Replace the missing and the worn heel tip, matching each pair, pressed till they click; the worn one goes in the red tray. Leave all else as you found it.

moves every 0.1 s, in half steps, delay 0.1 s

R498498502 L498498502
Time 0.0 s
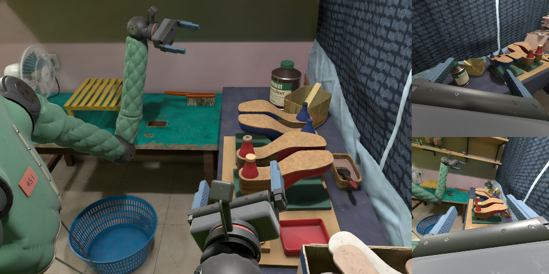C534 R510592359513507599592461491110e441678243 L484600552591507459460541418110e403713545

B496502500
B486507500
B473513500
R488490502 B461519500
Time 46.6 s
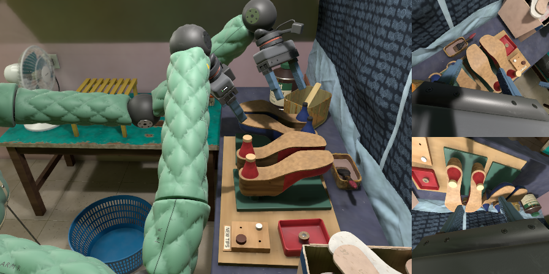C534 R514610441545587522456500590077e472624322 L552606456538580454422501437077e440644507

hold
hold
hold
hold
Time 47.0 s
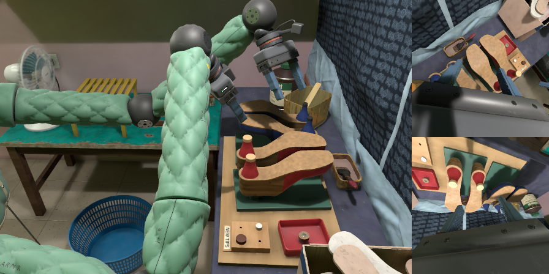C534 R514610441545587522456500590077e472624322 L552606456538580454422501437077e440644507

done
